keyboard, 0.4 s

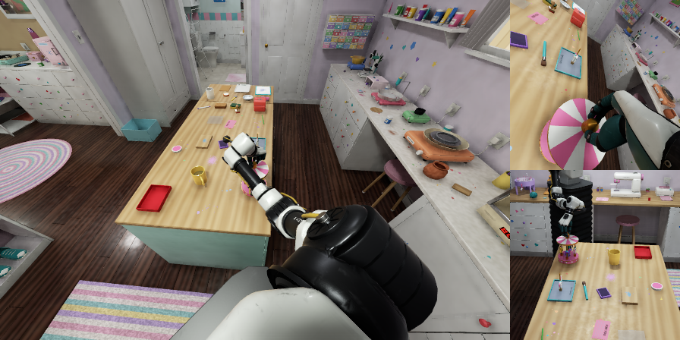R -5 604 619, 0 100 -1, 50 1 87, 19, tips 16 28 124, 25 61 125, 6 62 125, -10 40 61, -21 40 55. Base. Head -44 47. Camera 803, 0 73 69, 100 0 0

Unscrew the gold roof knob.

> a1 q46 x15 ring 0 1 -3 little 0 0 -1
